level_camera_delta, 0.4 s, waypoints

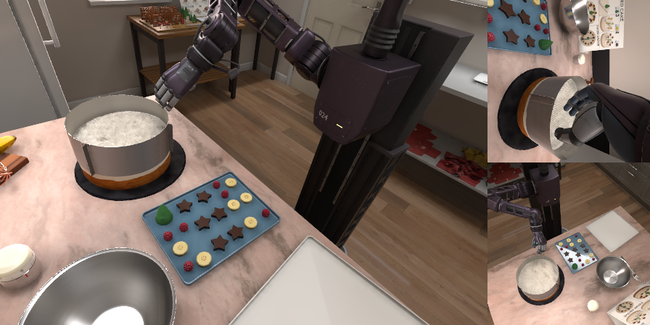R -143 336 595, -44 82 38, -46 16 -87, 30, tips 13 18 104, 18 61 105, 3 61 105, -10 61 102, -23 63 92. Base. Camera 527, 7 66 75, 99 -11 0

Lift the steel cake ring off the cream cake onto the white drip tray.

R494503509456535494500t500500500i500500500m500500500r500500500 B500500500
